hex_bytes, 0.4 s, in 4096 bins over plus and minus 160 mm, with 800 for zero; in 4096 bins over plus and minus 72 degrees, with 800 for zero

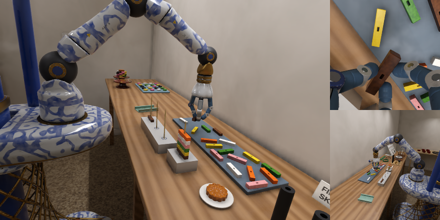R 167 276 788, 0 100 0, 72 0 -69, 21, tips 0 -18 147, 16 10 146, -16 10 146. Base. Camera 383, 2 31 95, 100 -7 0

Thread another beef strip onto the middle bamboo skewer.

53D4E84D680E7F9422F57800800800800800800800800800800800800
